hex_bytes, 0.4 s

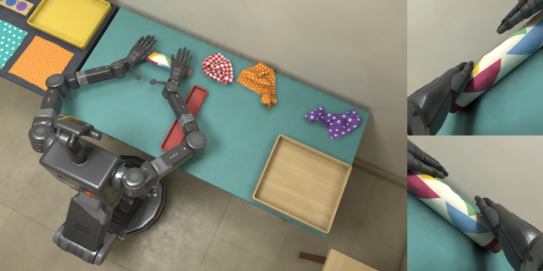R -117 1613 847, 13 87 48, 23 -49 84, 30, tips 56 104 74, 27 143 97, 4 154 102, -17 145 98, -40 122 85. L -295 1630 932, 30 86 42, -49 52 -70, 28, tips 51 -105 74, 27 -143 97, 4 -153 102, -18 -145 98, -40 -122 85. Base. Camera 1626, 1 96 28, 100 -1 0

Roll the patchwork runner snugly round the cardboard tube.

8988DC6909E87D8854AF78008008008008008008008008008008008008008008008057FF800800800800B45800800800800800800800800800800800800800800800800800800
